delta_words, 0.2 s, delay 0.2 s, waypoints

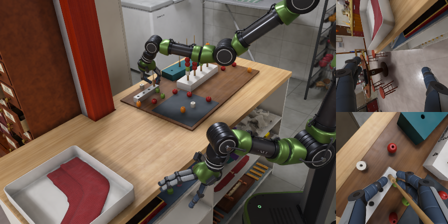R -127 786 1473, 19 94 27, 98 -21 3, 19, tips 0 -18 146, 12 18 147, -12 17 147. L -13 758 658, -78 60 -20, 58 80 15, 126, tips 0 75 145, 12 -74 147, -12 -74 147. Base. Camera 861, -3 56 83, 100 6 0

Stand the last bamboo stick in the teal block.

R tipaway 0 close 19t500511500i500489500m500490500 L left 1 B500500500
